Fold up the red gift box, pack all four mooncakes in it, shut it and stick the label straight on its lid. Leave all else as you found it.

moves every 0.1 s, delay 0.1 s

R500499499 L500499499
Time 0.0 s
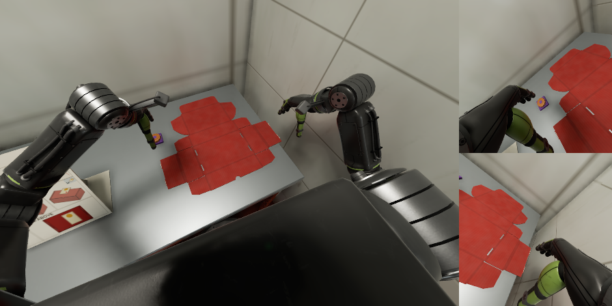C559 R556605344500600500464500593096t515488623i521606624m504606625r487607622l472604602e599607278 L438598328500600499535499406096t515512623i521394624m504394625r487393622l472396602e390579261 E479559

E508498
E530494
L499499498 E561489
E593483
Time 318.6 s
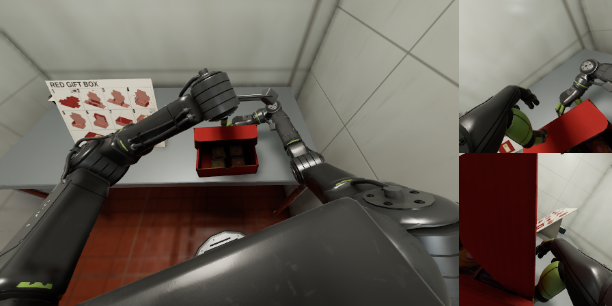C556 R505640366458589480409458501072t514503625i523590625m507590625r490540566l479539559e564607306 L496585341498598521507521403050t515486624i524420625m506420625r490460566l478461560e430573290 E481555

R500499497 L500524492497500500500e499516494
R500498497 L501521488
L500519486
L500519487t499500500
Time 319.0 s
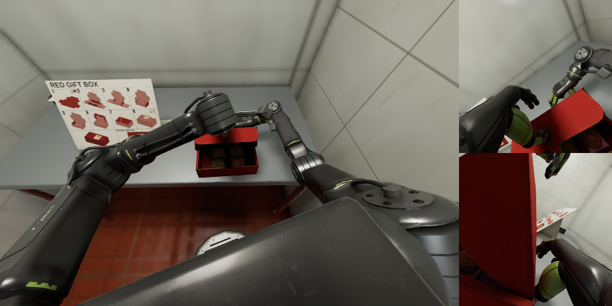C556 R505640365458589480409458501072t514503625i524590625m507590625r490540566l479539559e564607306 L497596338498598517507517402050t516486624i524420625m506420625r490460566l478461560e429580287 E481555

L500519488
Rt501499499 L500517489504500500500
Rt502499499i501501500 L500516490508500500500
L499514491512500501500t499499501
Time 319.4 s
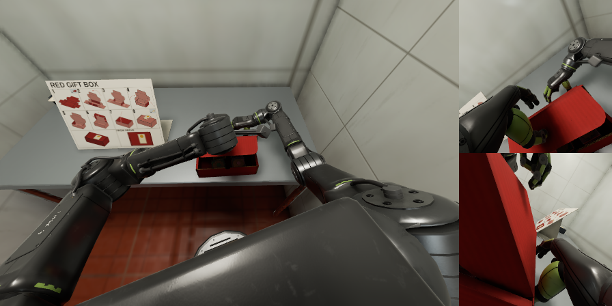C556 R505640365458589480409458501072t515503624i524590625m507590625r490540566l479539559e564607306 L497604333498598521507521403051t515487624i524420625m506420625r490460566l478461560e427585284 E481555

L499513492515500502500
L500511494516500502500e494508494
Rt501500501 L499509496517500501500t499498500e494506495
L499508497517500501500t500497500
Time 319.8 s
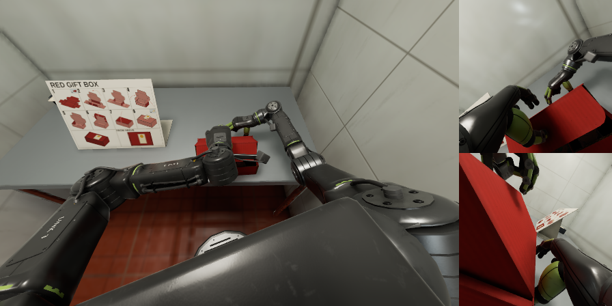C556 R505640366458589480409458501073t515503624i524591625m507590625r490540566l479539559e564607306 L497609331497591542507542410051t515487625i524420625m506420625r490460566l478461560e425589282 E481555

L499508498516500502500
L499506499513500501500
Ri500501500 L499504499509500501500t500498499
L498502500505500501500
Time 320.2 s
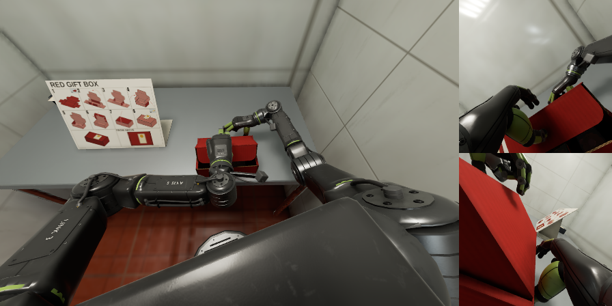C556 R505640366459589480409458501073t515503625i524591625m507590625r490540566l479539559e564607306 L497611331496580560506560420050t514485625i524420625m506420625r490460566l478461560e424592280 E481555

hold
hold
Rt502500500 L499500501
L499500501502499500500t500494500i500506500m500506500
